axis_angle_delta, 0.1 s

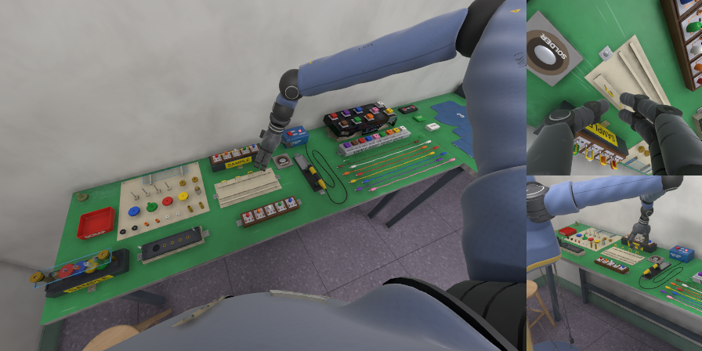R 699 -53 78, -10 29 -95, -89 40 21, 15, tips 0 -20 177, 15 18 178, -15 18 178. Base. Head -5 52. Camera 132 -11 728, 61 -5 -79, -8 -100 0

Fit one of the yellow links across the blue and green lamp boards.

position: 0.0 0.0 -0.2; rotation: 0.33 -0.70 -0.63 0.3; gripper: 1.5; thumb: 0.0 0.0 0.0; index: 0.0 0.0 0.0; middle: 0.0 -0.1 0.0
base: 0.0 0.0 0.0
